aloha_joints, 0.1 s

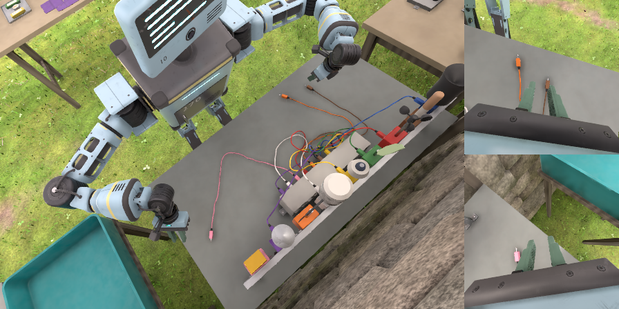R joints 111 73 -93 126 55 -86 94, 476 -398 109, 39 -31 -87, -62 -79 1, 26. L joints 109 82 -86 114 107 -113 -141, 307 438 136, -50 -3 -87, -7 100 0, 26. Torso joints 418. Base. Camera 732 -180 972, -40 14 -90, 61 78 -16
[1.906, 1.439, -1.498, 1.989, 1.859, -1.970, -2.464, 0.23, 1.941, 1.268, -1.627, 2.192, 0.956, -1.509, 1.635, 0.23, 0.418, 0.000, 0.000, 0.000]

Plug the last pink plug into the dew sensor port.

[1.907, 1.437, -1.498, 1.990, 1.861, -1.970, -2.459, 0.23, 1.940, 1.271, -1.627, 2.191, 0.955, -1.506, 1.633, 0.23, 0.418, -0.001, 0.022, 0.000]
